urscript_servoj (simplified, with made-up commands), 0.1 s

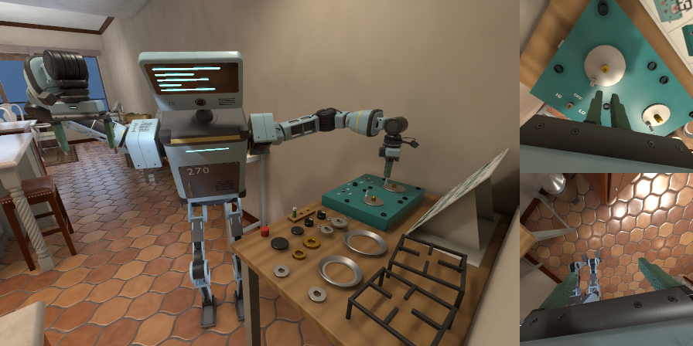R joints 8 123 57 107 -49 107 -134, 374 -325 1196, 0 0 -100, 0 -100 0, 110. L joints 64 105 -42 70 104 -89 -152, 301 754 972, 0 0 -100, 84 -54 0, 15. Torso joints 382. Base. Camera 1112 23 1343, -92 19 -35, 21 98 -2
right: servoj([0.1319, 2.1519, 0.9989, 1.8726, -0.8604, 1.8613, -2.3385])
right: rq_move(0)
left: servoj([1.1247, 1.8311, -0.7412, 1.2241, 1.8069, -1.5515, -2.6500])
left: rq_move(219)
set_torso([0.382])
set_base([0.000, 0.000, 0.0000])

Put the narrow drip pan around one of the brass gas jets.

left: servoj([1.0874, 1.7627, -0.5898, 1.3076, 1.7289, -1.6200, -2.5023])
